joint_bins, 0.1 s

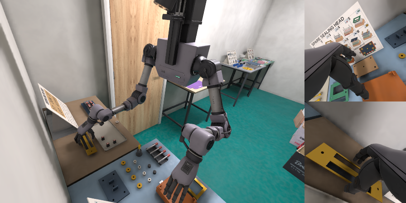R joints 18 -4 73 -10 -53 11, 590 -254 34, 1 0 -100, 99 -13 1, 72, tips 15 3 125, 24 89 125, 5 91 125, -11 40 66, -27 38 59. L joints 3 30 117 25 -80 13, 487 386 198, 0 0 -100, -100 0 0, 96, tips 15 12 123, 26 -105 124, 5 -106 125, -16 -106 122, -40 -102 103. Torso joints 594. Base. Camera 838 516 795, -65 -56 -51, -69 72 8

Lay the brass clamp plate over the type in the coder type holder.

128 128 126 128 130 128 185 128 128 128 128 128 128 128 129 128 128 128 128 128 128 128 128 128 128 128 128 128 255 128 128 128 128 128 128 128 128 128 128 128 128 128 128 128 128 128 128 128
